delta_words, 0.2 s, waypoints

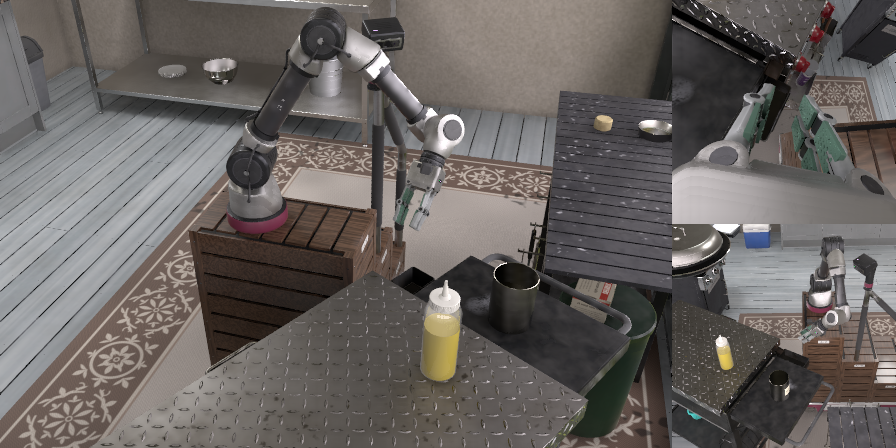R 168 932 1411, -39 74 -55, -82 -1 57, 35. Camera 1948, -1 56 83, 100 2 0

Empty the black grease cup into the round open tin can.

R left 2 down 58 away 1 tipnear 1 cw 7
